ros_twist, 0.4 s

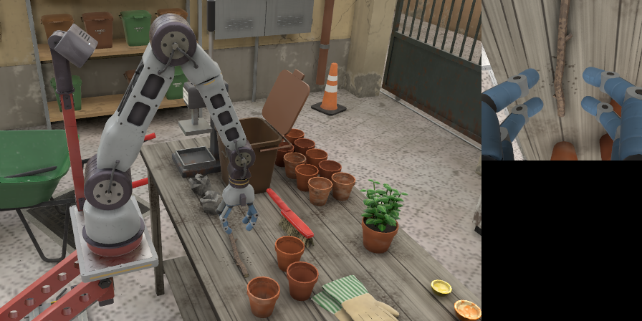R 602 -53 112, 0 0 -100, 100 -9 0, 46, tips 18 -31 147, 18 31 147, -18 31 147, -18 -30 147. Base. Camera 123 -1197 1029, 34 81 -49, 93 -37 3

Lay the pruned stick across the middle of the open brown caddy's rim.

twist: {linear: {x: 0.001, y: -0.003, z: -0.139}, angular: {x: 0.00, y: -0.01, z: -0.08}}
gripper: {position: 0.047}
thumb: {thumb_x: 0.000, thumb_y: 0.000, thumb_z: 0.000}
index: {index_x: 0.000, index_y: 0.000, index_z: 0.000}
middle: {middle_x: 0.000, middle_y: 0.000, middle_z: 0.000}
ring: {ring_x: 0.000, ring_y: 0.000, ring_z: 0.000}
cmd_vel: {linear: {x: 0.000, y: 0.000}, angular: {z: 0.000}}
